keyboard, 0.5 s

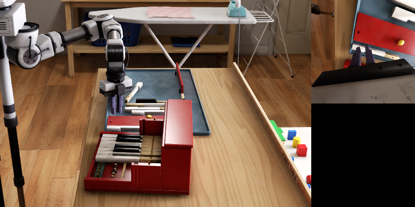R -134 767 1667, 0 100 0, 86 0 52, 14. Base. Camera 843, 1 40 91, 100 -1 0

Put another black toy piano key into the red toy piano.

> a16 f5 w122 e23
